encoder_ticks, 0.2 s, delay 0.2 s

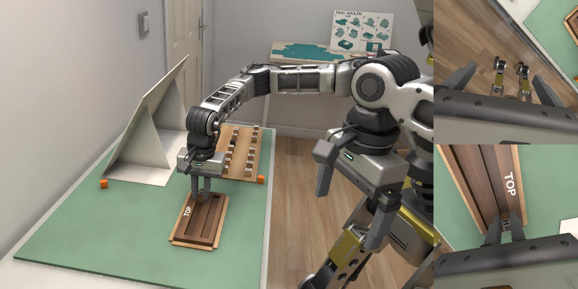R joints 79 40 -85 84 -98 87 -16, 508 -210 41, 0 0 -100, 87 -50 0, 17. L joints 109 40 -86 110 -70 100 -108, 381 135 237, 0 0 -100, 0 -100 0, 110. Torso joints 417. Base. Camera 703 431 570, -30 -82 -49, -95 32 3
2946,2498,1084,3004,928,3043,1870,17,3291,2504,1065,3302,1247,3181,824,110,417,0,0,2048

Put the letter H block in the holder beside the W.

2945,2498,1084,3004,927,3041,1869,29,3291,2504,1065,3302,1247,3181,824,110,417,0,0,2048
